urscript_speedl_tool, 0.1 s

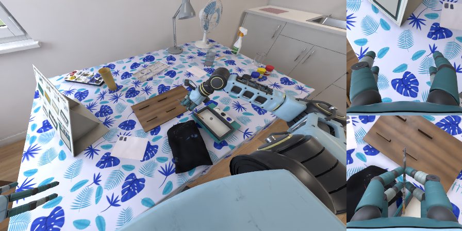R 65 446 419, -49 85 20, 37 0 93, 0, tips 19 -7 130, 19 8 130, -19 8 130, -19 -9 131. L -456 444 36, -1 87 50, 100 0 2, 112, tips 19 66 131, 19 -66 131, -19 -66 131, -19 66 131. Base. Head -26 52. Camera 566, 0 79 61, 100 0 0

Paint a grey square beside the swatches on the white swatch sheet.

speedl(in_tool([0.129, -0.152, 0.056, 0.38, 0.02, -0.57]), a=5) # right
rq_move(255) # right
set_thumb([0.000, 0.000, 0.000]) # right
set_index([0.000, 0.000, 0.000]) # right
set_middle([0.000, 0.000, 0.000]) # right
set_ring([0.000, 0.000, 0.000]) # right
speedl(in_tool([0.000, 0.000, 0.000, 0.00, 0.00, 0.00]), a=5) # left
rq_move(0) # left
set_thumb([0.000, 0.000, 0.000]) # left
set_index([0.000, 0.000, 0.000]) # left
set_middle([0.000, 0.000, 0.000]) # left
set_ring([0.000, 0.000, 0.000]) # left
set_base([0.000, 0.000, 0.00])
set_head([0.00, 0.00])
